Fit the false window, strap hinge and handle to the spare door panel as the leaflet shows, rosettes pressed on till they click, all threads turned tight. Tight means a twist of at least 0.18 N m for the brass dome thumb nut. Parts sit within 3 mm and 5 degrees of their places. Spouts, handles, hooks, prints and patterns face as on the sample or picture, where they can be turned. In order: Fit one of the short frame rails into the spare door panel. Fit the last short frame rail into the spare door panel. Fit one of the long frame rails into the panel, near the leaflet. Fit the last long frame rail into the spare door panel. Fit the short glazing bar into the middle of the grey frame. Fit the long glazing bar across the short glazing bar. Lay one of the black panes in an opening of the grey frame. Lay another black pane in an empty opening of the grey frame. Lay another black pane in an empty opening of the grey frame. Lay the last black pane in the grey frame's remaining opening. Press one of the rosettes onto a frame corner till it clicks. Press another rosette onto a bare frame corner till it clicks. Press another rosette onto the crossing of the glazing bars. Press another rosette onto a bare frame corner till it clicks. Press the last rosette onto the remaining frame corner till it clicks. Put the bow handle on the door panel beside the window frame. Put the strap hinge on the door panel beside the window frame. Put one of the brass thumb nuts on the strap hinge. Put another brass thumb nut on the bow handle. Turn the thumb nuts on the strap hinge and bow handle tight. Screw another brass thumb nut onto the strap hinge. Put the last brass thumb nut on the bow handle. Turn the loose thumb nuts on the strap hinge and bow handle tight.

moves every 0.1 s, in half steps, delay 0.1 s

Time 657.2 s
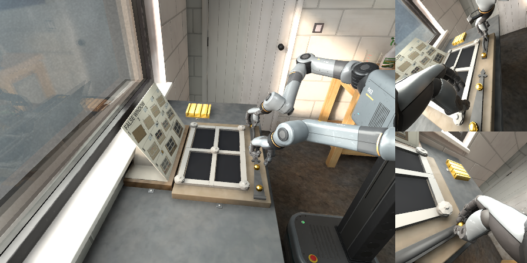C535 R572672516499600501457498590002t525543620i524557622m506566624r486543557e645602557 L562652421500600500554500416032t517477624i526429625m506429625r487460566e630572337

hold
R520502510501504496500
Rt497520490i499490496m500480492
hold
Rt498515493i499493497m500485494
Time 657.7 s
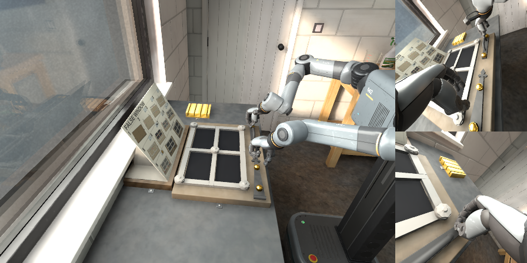C535 R572672516499600501461499592001t524543620i524555623m506565626r486543557e645602556 L562652421500600500554500416032t517477624i526429625m506429625r487460566e630572337

R519504509501500496500t499505498i500498499m500495498
R519504509501496496500t500499500i500501500m500501499
R519504509500482497500i500502500m500502499e518488513
R518504510501464499500t499498500i500502500m500502499e531482522
R515506508501436499500t499498500i500502500m500502500e549476533 L506496500
R513508506500412497500t496491501i501506500m500505500r500499502e567474539 L504498501
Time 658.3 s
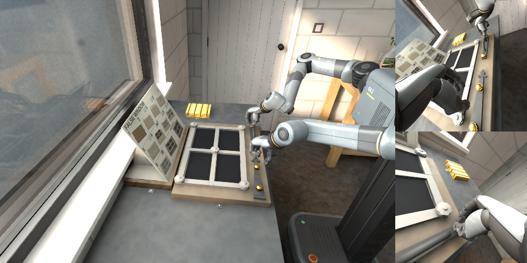C535 R573671516498600501442498582006t527541620i525559623m506568625r486543557e651599560 L562651421500600500554500416032t517477624i526429625m506429625r487460566e630572337

R513508506500400497500t493484503i501509501m500503500r500499505e579466541
R513506506501402499500t487479504i501510502m500500499r500499505
R512506508501424499500t485475505i501506502m500498500r500499505
R504504504500450500500t487484502i500502501r500499505
R499500499499476501500t497498500r500499504 L500500497
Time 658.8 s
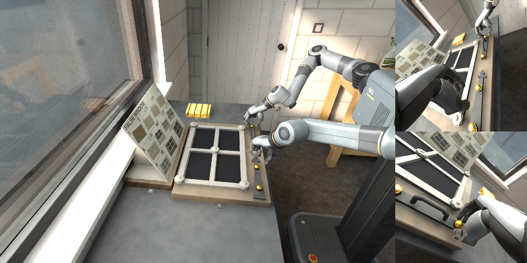C535 R575672518499600501401499516033t516521624i526570625m506570624r487541563e666592567 L563651422500600500554500416032t517477624i526429625m506429625r487460566e630572337

R497500497t502505500r500500503
R500500497500498500500t504507500
Rr500500501 L500500500
hold
Rt500503500i500496500m500497500
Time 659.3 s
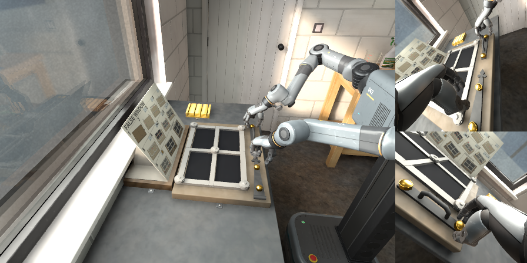C535 R574672517498600501400498509029t517524624i526570625m506569625r487540566e666592567 L563651421500600500554500416032t517477624i526429625m506429625r487460566e630572337

R501500501t500508500i499494500m500491500 L500500503
R501500501500502500500t500510500i499494500m500492500
Rt500505500i500499500
R501500499499504499500t501505498i500495498m500496498
R501500499499506499500t502517493i499489496m500490495r500500498
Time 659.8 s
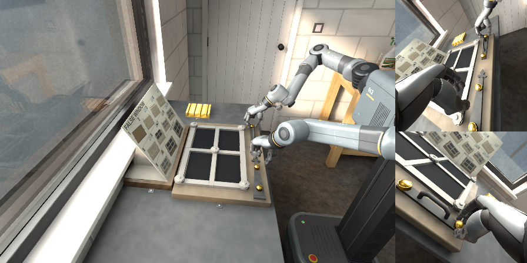C535 R574672517498600501401498510019t516530624i525566625m506565626r487540567e666592567 L563651421500600500554500416032t517477624i526429625m506429625r487460566e630572337

R501500499500510500500t504529488i499483494m500484492r500500497
R501500499500522500500t504532486i499482494m500483492
R501498501501532499500r500500497
R501498501501538499500t505531487r500500497
R501498501500540500500m500482492
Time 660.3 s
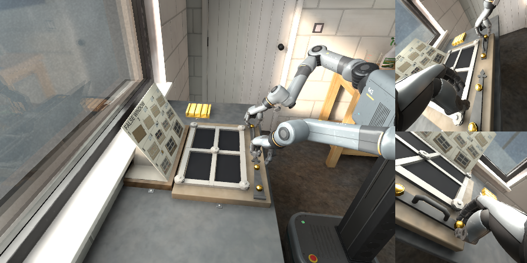C535 R574672517499600501404499529016t515531623i525563624m506564625r487540563e662594566 L562651421500600500554500416032t517477624i526429625m506429625r487460566e630572337

R504498504500540500500t508531487i499485495r500500497e475504491
R504498504501540499500
R503500505501540499500
R505500507501540499500t510530487r500501498
R506500508501540499500
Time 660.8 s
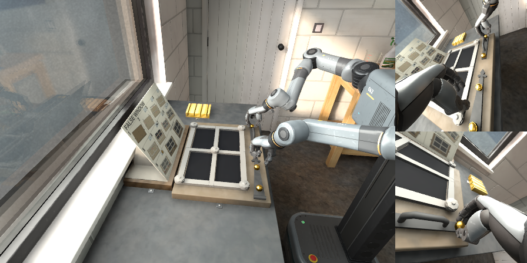C535 R574672516499600501421499561014t511532622i525561624m506565625r487540559e655597563 L562651421500600500554500416032t517477624i526429625m506429625r487460566e630572337

R506500508501542499500t513530487m500481491r500501498
R508500509501544499500
R509500511501544499500 L503496503
R509500511501542499500t516531487i499489496r500501499e475508483
R512500511501540499500e475502483
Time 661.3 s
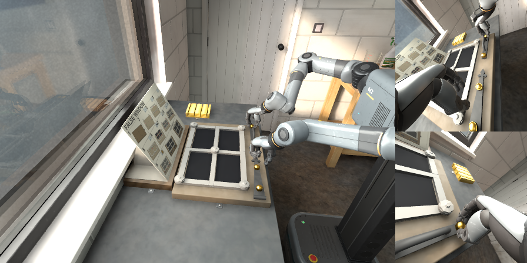C535 R573672516499600501447499585014t509532622i525560624m506566625r487542557e647601558 L562651421500600500554500416032t517477624i526429625m506429625r487460566e630571337

R513500512503528497500t508532487i499486495e487504491
Re499504499
hold
hold
Rt503522491i499492496m500484494
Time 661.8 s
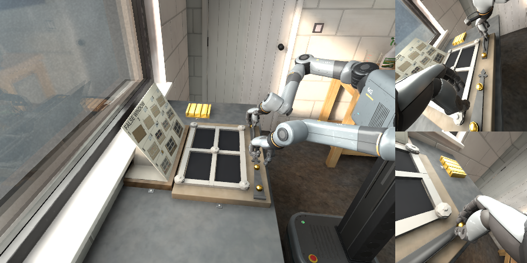C535 R572672516499600501460499592011t517534623i524557623m506566625r486543556e645602556 L562651421500600500554500416032t517477624i526429625m506429625r487460566e630572337

Rt501508498i500497499m500494499
R516498512t500499500i500501500m500501500
Rt500499500i500501500
Rt500499500i500501500m500501500
Rt500498500i500502500m500502500
Rt500494500i501507500m500505499r500499502
Rt500491500i501512500m500507499r500499505
Rt500493500i501513500m500504499r500499505
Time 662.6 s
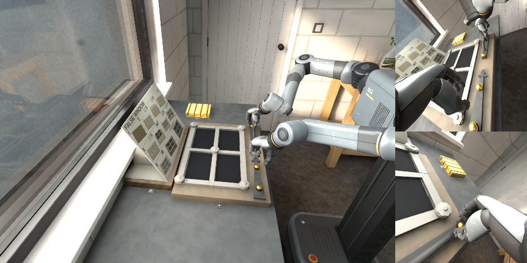C535 R573672517500600502461498592023t517528623i525564624m506572625r487542557e645602557 L562651421500600500554500416032t517477624i526429625m506429625r487460566e630572337

R504498501i501509500m500499499r500499505 L504498501
Ri500502501m500496500r500499505 L498502496
R494500495i500498501r500499505 L497504492
Rm500498500
R501498499i500498500
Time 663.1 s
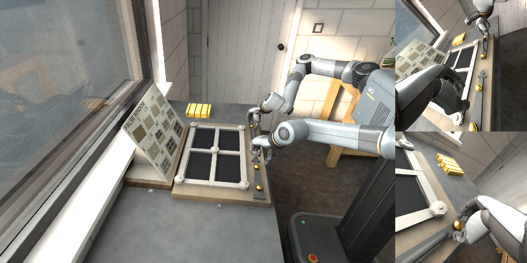C535 R574672517500600502462499592032t517523623i526572625m506571625r487540566e645602556 L562651421500600500554500416032t517477624i526429625m506429625r487460566e630572337

R501494501
R500482503 L500498503
R502468504 L499500504
R501462501
R501460501
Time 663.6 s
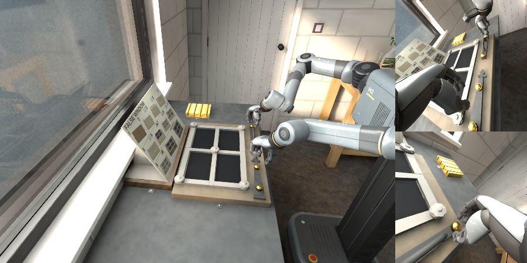C535 R574667517500600502461498592031t517523623i526571625m506571625r487540567e646599557 L562651421500600500554500416032t517477624i526429625m506429625r487460566e630572337

R502456513
R503452527e521466513
R505448545
R506450556500502500500
R507460549
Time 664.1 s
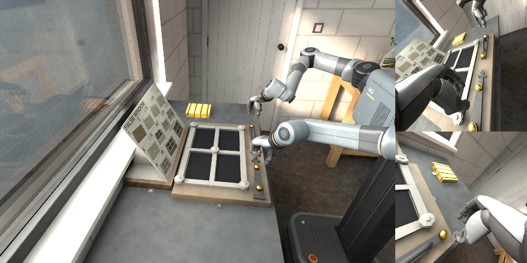C535 R575654525500600502462499592031t517523623i526571625m506571625r487540567e653591562 L562651421500600500554500416032t517477624i526429625m506429625r487460566e630572337

R505474534
R501486517
hold
hold
hold
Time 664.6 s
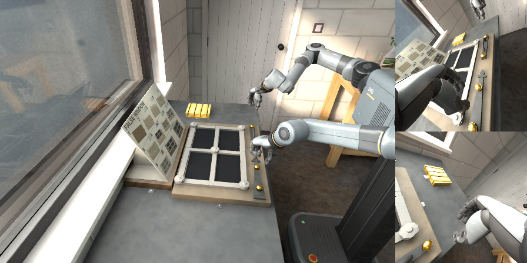C535 R576649531500600502462499593031t517523623i526571625m506571625r487540567e656589563 L562651421500600500554500416032t517477624i526429625m506429625r487460566e630572337

hold
hold
hold
hold
hold
